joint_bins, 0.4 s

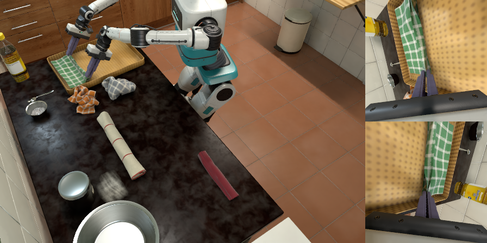R joints 79 36 -89 63 -102 43 -80, 730 -239 794, 58 21 -79, 74 27 62, 3. L joints 94 -10 -119 61 68 -69 12, 635 -19 794, 58 21 -79, -74 -27 -62, 6. Torso joints 275. Base. Camera 474 1324 1897, -17 -62 -77, -97 26 0

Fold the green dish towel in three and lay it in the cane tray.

128 128 128 128 128 129 127 39 128 128 128 128 128 128 128 41 128 128 128 128
